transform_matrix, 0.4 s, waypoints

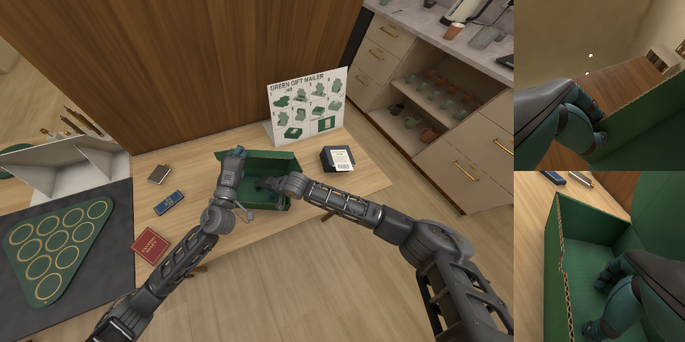R 522 -37 798, 0 0 -100, 63 77 0, 51, tips 15 14 125, 24 80 125, 6 80 125, -10 40 66. L 556 44 1043, 88 -18 -44, -43 9 -90, 0, tips 15 -41 122, 24 -54 126, 7 -53 124, -10 -42 58. Base. Head 0 60. Camera 227 0 1505, 50 0 -87, 0 -100 0
right matrix: -0.773 0.635 -0.005 0.522 0.635 0.773 0.002 -0.037 0.005 -0.002 -1.000 0.798; gripper: 0.051; thumb: 0.015 0.014 0.125; index: 0.024 0.080 0.125; middle: 0.006 0.080 0.125; ring: -0.010 0.040 0.066
left matrix: -0.204 -0.434 0.877 0.556 -0.979 0.093 -0.182 0.044 -0.003 -0.896 -0.444 1.043; gripper: 0.000; thumb: 0.015 -0.041 0.122; index: 0.024 -0.054 0.126; middle: 0.007 -0.053 0.124; ring: -0.010 -0.042 0.058
base: 0.000 0.000 0.000
head: 0.000 1.047

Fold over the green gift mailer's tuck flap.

right matrix: -0.773 0.634 -0.012 0.518 0.634 0.773 -0.005 -0.040 0.006 -0.011 -1.000 0.783; thumb: 0.012 0.018 0.125; middle: 0.006 0.086 0.127
left matrix: -0.204 -0.434 0.877 0.549 -0.979 0.093 -0.182 0.044 -0.003 -0.896 -0.444 1.023; index: 0.024 -0.055 0.126; middle: 0.007 -0.054 0.124; ring: -0.010 -0.042 0.057
head: -0.002 1.047
